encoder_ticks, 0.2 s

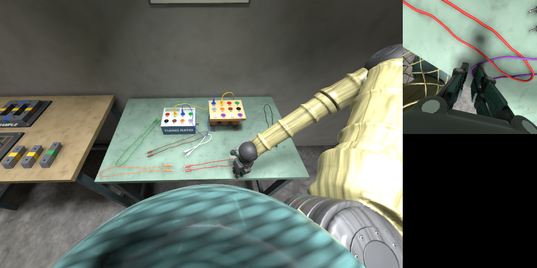R joints 111 57 18 139 50 48 87, 378 -309 18, 0 0 -100, 7 -100 0, 17. Torso joints 789. Base. Head -16 53. Camera 122 -22 809, 58 -17 -80, -28 -96 0
3309,2691,2248,3633,2616,2590,3037,17,789,0,0,2048,1866,2651

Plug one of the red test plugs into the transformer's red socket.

3306,2692,2247,3630,2613,2588,3036,17,789,0,0,2048,1867,2650
